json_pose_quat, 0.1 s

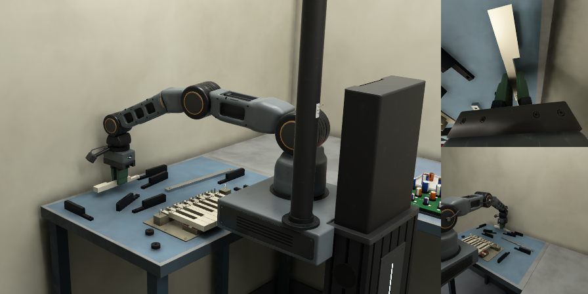R 681 109 35, 0 0 -100, 100 4 0, 12. Base. Camera -786 1279 735, 63 -71 -30, -75 -67 2
{"arm": {"position": [0.681, 0.109, 0.035], "rotation": [0.001, 0.692, 0.722, 0.002], "gripper": 0.012}, "base": [0.000, 0.000, 0.000]}

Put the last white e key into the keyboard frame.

{"arm": {"position": [0.651, 0.085, 0.070], "rotation": [0.001, 0.639, 0.769, 0.002], "gripper": 0.000}}
